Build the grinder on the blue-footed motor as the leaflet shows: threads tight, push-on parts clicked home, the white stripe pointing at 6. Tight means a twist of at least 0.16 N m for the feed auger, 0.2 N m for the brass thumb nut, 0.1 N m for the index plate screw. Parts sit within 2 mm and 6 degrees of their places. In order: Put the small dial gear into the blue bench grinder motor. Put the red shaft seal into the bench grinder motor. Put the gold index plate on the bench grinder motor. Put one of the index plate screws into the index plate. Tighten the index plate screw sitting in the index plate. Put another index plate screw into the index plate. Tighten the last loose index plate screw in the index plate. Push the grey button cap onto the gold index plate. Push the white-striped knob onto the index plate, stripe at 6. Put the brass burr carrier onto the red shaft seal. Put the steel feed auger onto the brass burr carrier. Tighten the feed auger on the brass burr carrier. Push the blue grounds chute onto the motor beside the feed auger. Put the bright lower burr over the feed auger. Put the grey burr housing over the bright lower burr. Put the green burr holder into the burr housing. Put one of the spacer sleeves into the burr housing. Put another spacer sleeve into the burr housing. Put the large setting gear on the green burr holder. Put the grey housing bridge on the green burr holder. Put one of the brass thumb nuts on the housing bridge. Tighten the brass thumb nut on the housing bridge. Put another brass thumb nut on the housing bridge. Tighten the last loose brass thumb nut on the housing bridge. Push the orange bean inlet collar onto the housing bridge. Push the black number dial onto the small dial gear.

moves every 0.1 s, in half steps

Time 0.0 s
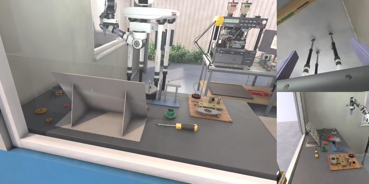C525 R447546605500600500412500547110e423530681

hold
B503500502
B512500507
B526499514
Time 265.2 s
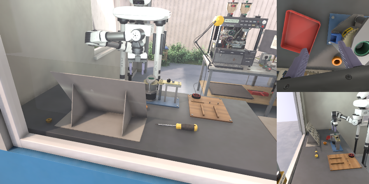C525 R500587505501600500600499509062e423543550

R366522534500448502500e436524624
R368520533500448502500e450506632
R368522533500446500500e461520627
R366522534500446502500e473512627
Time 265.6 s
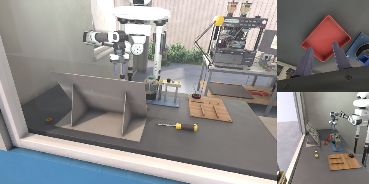C525 R469592512501600499587500549039e411547577

R366522534502446502500e482514619
R366520534500448502500e490522610
R368520533500448500500e499512602
R368522533500446500500e505506591
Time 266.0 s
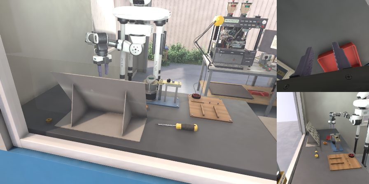C525 R446596518501600500567500574039e409551600

R368520533500446502500
R368522533500446502500
R368522533500448502500
R368522533500448502500
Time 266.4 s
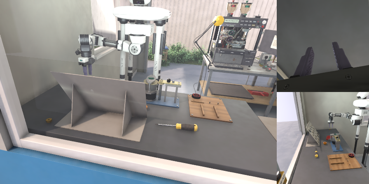C525 R415601526500600500531500595039e410555614

R368522533500446502500
R368522533500446500500
R368522533500446500500
R371522530500448502500
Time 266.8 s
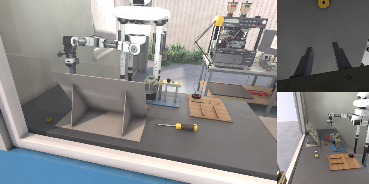C525 R388605533501600500494500600039e411560619

R383534528500454502500
R404548522500462502500
R437556512498474502500
R468556504498486502500
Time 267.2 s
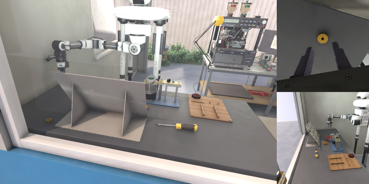C525 R371615537501600500471500596039e411563618

R489540498500494502500
R498524498
hold
hold
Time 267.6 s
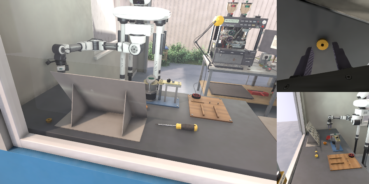C525 R370619537500600500470499595039e411566618

hold
R502514500
R502528500
R502534500
R500528500
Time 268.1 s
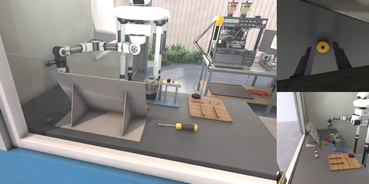C525 R371624537500600500470500595039e411568618

R500518500
R500510500
hold
hold
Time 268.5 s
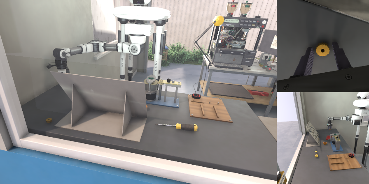C525 R371626537500600500470500595039e411569618

R500500500500500500470
hold
hold
hold
hold
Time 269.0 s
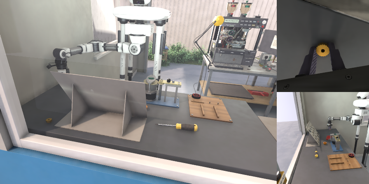C525 R371626537500600500470500595026e411569618

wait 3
R502480500
R508458499500496500500
R529444490500488500500e501484504
R553444480500478500500e501482504
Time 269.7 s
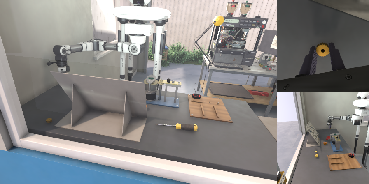C525 R373619537500600500466500594026e411567619

R585454468500466500500
R609464461500456498500
R622470456500450498500
R626470456500450498500
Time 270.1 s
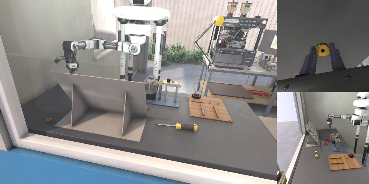C525 R393611529500600500441500581026e411563618

R626472456500450500500
R626472456500450500500
R628470453500448498500e491492441
R628470453502448498500e491480432
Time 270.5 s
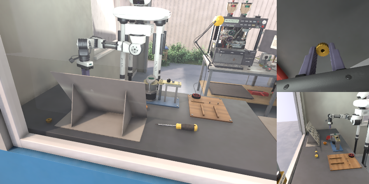C525 R419605520499600500417499555026e409560610

R626470454500450498500e496452434
R626470456500450500500e500448423
R626472456500450498500e502466414
R628472453500448498500
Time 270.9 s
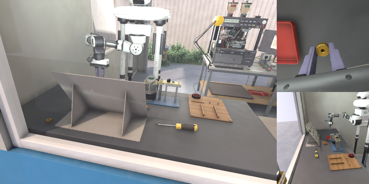C525 R445600511499600500403499522026e409552594

R626470454500450498500
R626470456500450500500
R626470456500450500500
R626470456500450498500
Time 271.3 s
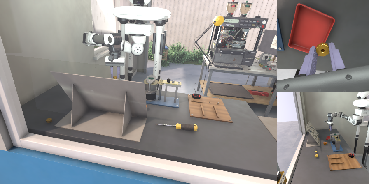C525 R470593502499600500401499487026e413547571

R626470456500450498500
R626470456500450498500
R626470456498450500500
R624472456498450500500
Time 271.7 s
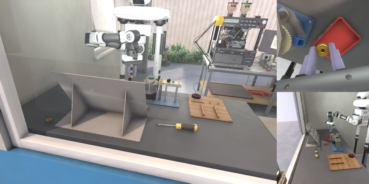C525 R496587493500600500412500453026e425544547

R615474460500454500500
R601478465500460498500
R575490476500470498500
R548502485500480498500
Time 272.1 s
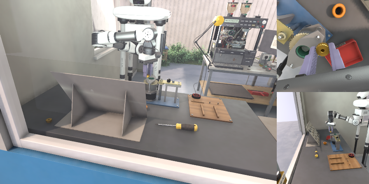C525 R515583486500600500428500431026e439541530

R521510492
R507510497
R500506498498500500500
R500502500
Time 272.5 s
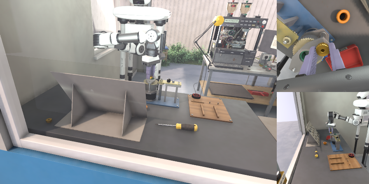C525 R519585485500600500432500427026e441542528

hold
hold
hold
R498504500
R498508500
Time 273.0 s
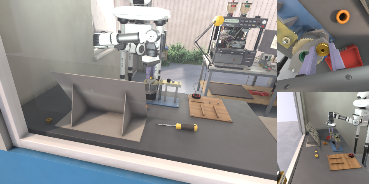C525 R519585485500600500432500427026e441542528

R498510502
R500508502
R500508500
R500510500
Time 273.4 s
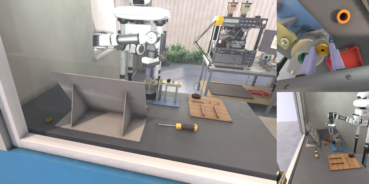C525 R519587485500600500432500427026e441543528

R500510500
R500508500
hold
hold
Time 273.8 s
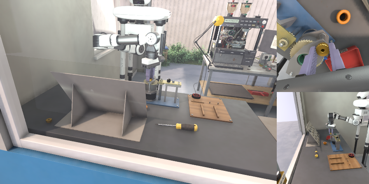C525 R519588485500600500432500427026e441544528

R500502502502548500500
R502502502502596500500
R502502502500622500500e502460512
R502502502500624500500
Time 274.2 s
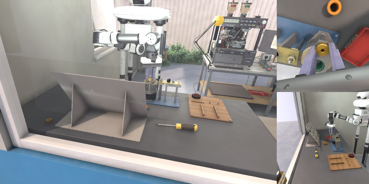C525 R519588485500600499402500482026e441540530

R502502502502626500500
R502502500502626498500
R502502500500624500500e503488504
R502502500500624500500
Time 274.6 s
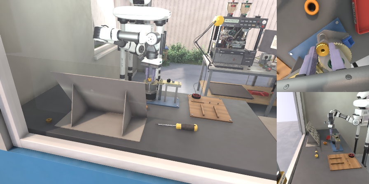C525 R519588485499600500424500565026e442533531

R502502500500624498500e500504498
R502502500500624498500e502502498
R502502500500624498500e500504498
R502500500500626498500e500502500
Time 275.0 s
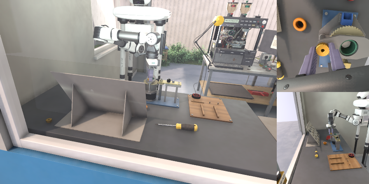C525 R519588485500600500501500600026e442533531

R502500500500626498500e500496502
R500500500500624498500e498504500
R500500500500624500500e498502500
R500500500500624500500e497512496
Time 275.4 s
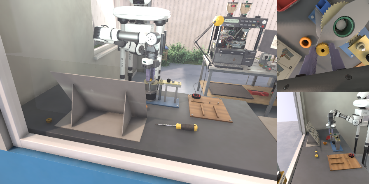C525 R519588485500600500578500563026e442533531

R500500500500624500500
R500500500500624500500e500504498
R500500500500626500500e500500500
R500500500500626498500e496506501
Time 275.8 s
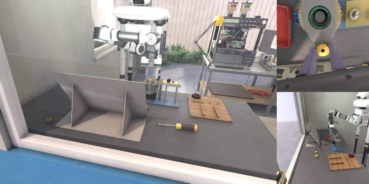C525 R519589485500600500598500480026e442534531

R500500500500626498500e498500502
R500500502500624500500e498498502
R500500502500624498500e498502500
R500500502500624498500
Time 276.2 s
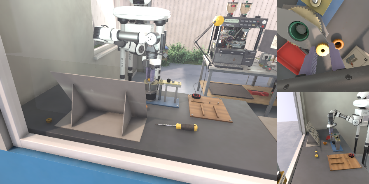C525 R519589485500600500547500412026e442533532

R500500502500624498500e504474509
R500500502500616500500
R500500502500576500500
R500500502500532500500
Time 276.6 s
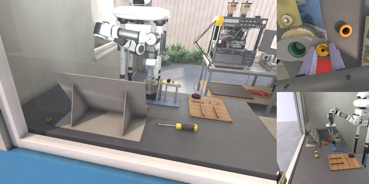C525 R519589485500600500485500401026e443527534

hold
hold
R500500500500488500510
R500500500500470500506
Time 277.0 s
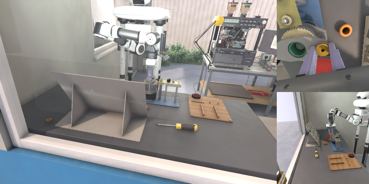C525 R519589485500600500487500401027e443527534

R500500500500432500500
R500500500500400500500
R500500498500382500500e491546485
R500500500500378500500
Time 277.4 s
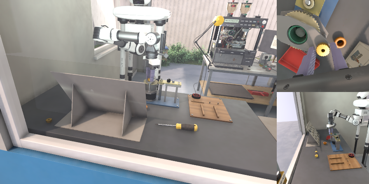C525 R519588485500600500544500410032e441533532

R502502500500376500500
R502502500500376500500
R502500500500378500500
R500500500498378500500
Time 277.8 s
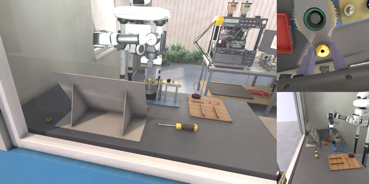C525 R519589485500600500597500476032e441541529

R500500500498378500500e498536490
R500500500500376500500e501510496
R500500500500376500500
R500500500500378500500e498504500
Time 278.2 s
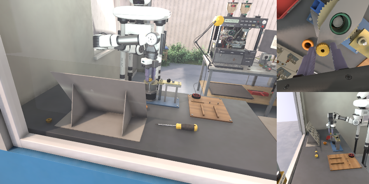C525 R519588485500600500581500559032e441544528

R500500500500378500500e500492502
R500500500500378500500
R500500500498376500500
R500502502500376500500e498498502
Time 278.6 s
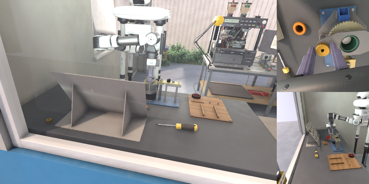C525 R519589485500600500497500600032e441546527

R500500500500378500500
R500498500500378500500e500502500
R500500500500376500500e500492502
R500500500500376500500
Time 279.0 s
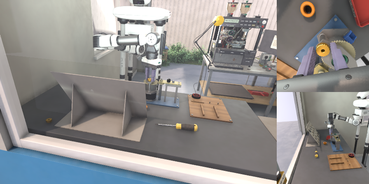C525 R519589485500600500422500562032e441545528

R500500500500378500500e500506498
R500500500500378500500e500494502
R500500500500378500500
R500498500498376500478
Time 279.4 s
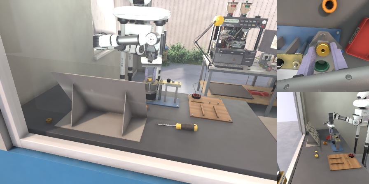C525 R519589485500600500400500492032e441544528

R500500500500376500500
R500502500500386500500
R500502500500426500500
hold
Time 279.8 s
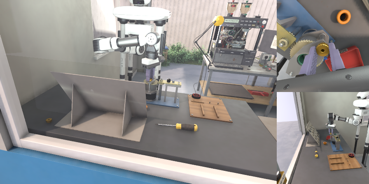C525 R519588485500600500434500425025e441550526

R500502500500494500500
hold
hold
hold
R502502500500550500500
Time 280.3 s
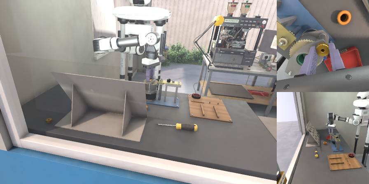C525 R519588485500600500434500425025e441550526

R502502500500598500500
R502502500500624500500
R500502500500624500500e496462513
R500502500500624500500
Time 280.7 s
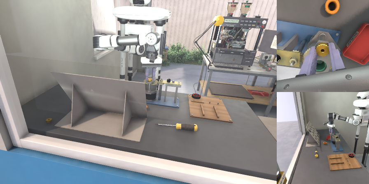C525 R519588485500600500400500491025e441544528

R500502500500626500500
R500502500500626500500
R500500500500626500500
R500500500500624500500
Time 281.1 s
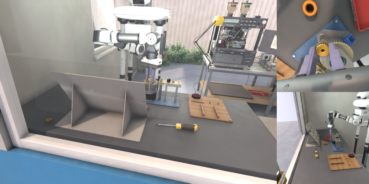C525 R519589485500600500422500563025e441537530

R500500500500624500500e504472509
R500500500500624500500e502492502
R500500500500626500500
R500500500500626498500e500506498
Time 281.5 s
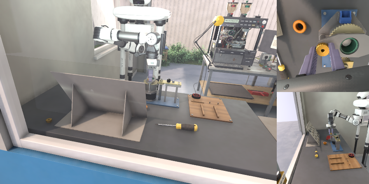C525 R519589485500600500510500599025e442533532

R500500500500626500500
R500500500500624500500e498508498
R500500500500624500500e498502500
R500500500500624500500e500504498
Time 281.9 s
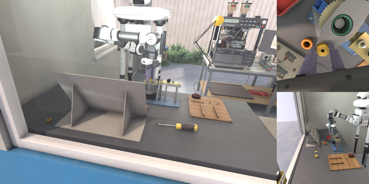C525 R519589485500600500583500556025e442533531

R500500502500626500500e498500500
R500500502500626498500e498504500
R500500502500626498500e498504500
R502500502500624500500e500496502
